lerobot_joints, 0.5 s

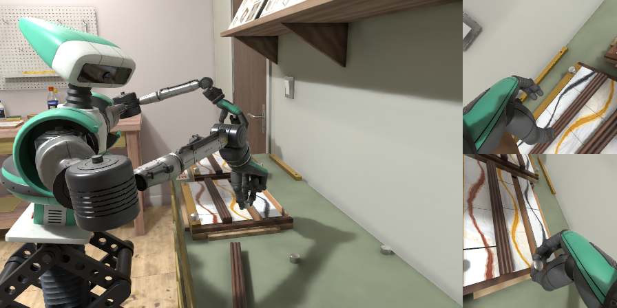R joints 101 73 -86 122 93 -58 0, 466 -179 104, 0 -1 -100, 66 75 -1, 14, tips 15 31 124, 24 60 125, 6 61 125, -10 40 59, -21 39 54. L joints 108 76 -84 91 94 -68 -4, 564 400 171, -1 1 -100, -95 32 1, 64, tips 15 -8 124, 24 -87 125, 6 -87 125, -10 -40 66, -21 -39 60. Torso joints 205. Base. Camera 247 -1043 463, 20 95 -25, 98 -21 -2
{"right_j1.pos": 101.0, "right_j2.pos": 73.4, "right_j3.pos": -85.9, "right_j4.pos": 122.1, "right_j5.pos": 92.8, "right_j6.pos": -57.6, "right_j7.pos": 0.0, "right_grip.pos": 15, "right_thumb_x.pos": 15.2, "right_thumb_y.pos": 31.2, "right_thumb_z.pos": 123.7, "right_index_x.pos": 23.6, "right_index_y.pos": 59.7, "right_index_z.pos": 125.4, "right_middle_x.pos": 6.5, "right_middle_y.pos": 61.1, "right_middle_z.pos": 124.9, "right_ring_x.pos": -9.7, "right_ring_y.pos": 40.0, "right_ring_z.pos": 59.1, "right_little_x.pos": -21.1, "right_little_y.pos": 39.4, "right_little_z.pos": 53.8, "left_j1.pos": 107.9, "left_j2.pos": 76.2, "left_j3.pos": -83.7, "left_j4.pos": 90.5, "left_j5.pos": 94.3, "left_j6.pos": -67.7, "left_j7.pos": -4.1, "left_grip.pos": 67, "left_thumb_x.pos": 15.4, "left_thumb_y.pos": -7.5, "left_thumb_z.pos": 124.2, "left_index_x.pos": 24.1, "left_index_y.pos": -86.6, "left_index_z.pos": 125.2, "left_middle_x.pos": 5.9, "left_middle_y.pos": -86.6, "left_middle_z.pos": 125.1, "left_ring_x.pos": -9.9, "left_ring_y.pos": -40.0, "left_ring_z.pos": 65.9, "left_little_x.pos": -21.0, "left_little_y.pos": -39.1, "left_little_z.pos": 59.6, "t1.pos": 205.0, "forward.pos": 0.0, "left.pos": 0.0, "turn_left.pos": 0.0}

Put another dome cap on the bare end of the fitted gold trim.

{"right_j1.pos": 105.9, "right_j2.pos": 54.0, "right_j3.pos": -89.1, "right_j4.pos": 134.9, "right_j5.pos": 66.6, "right_j6.pos": -69.7, "right_j7.pos": 56.8, "right_grip.pos": 0, "right_thumb_x.pos": 15.5, "right_thumb_y.pos": 40.7, "right_thumb_z.pos": 121.0, "right_index_x.pos": 22.5, "right_index_y.pos": 54.1, "right_index_z.pos": 123.0, "right_middle_x.pos": 6.3, "right_middle_y.pos": 57.1, "right_middle_z.pos": 123.6, "right_ring_x.pos": -9.7, "right_ring_y.pos": 41.1, "right_ring_z.pos": 56.9, "right_little_x.pos": -21.1, "right_little_y.pos": 40.5, "right_little_z.pos": 52.4, "left_j1.pos": 108.2, "left_j2.pos": 76.2, "left_j3.pos": -83.5, "left_j4.pos": 90.6, "left_j5.pos": 94.3, "left_j6.pos": -68.0, "left_j7.pos": -4.0, "left_grip.pos": 67, "left_thumb_x.pos": 15.4, "left_thumb_y.pos": -7.9, "left_thumb_z.pos": 124.2, "left_index_x.pos": 24.1, "left_index_y.pos": -86.1, "left_index_z.pos": 125.2, "left_middle_x.pos": 5.8, "left_middle_y.pos": -86.8, "left_middle_z.pos": 125.1, "left_ring_x.pos": -9.9, "left_ring_y.pos": -40.1, "left_ring_z.pos": 66.0, "left_little_x.pos": -20.7, "left_little_y.pos": -39.0, "left_little_z.pos": 59.6, "t1.pos": 203.1, "forward.pos": 0.0, "left.pos": 0.2, "turn_left.pos": 0.0}
